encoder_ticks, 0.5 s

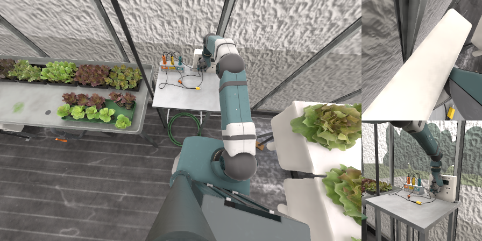R joints -17 67 50 60 103, 714 234 65, 0 61 -79, 8 -79 -61, 10, tips 8 35 123, 21 59 125, 4 60 123. Torso joints 697. Camera -8 187 773, 35 9 -93, 25 -97 0
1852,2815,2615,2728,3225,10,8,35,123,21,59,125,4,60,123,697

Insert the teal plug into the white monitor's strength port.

1854,2806,2631,2716,3179,6,8,33,123,21,60,125,4,61,123,698
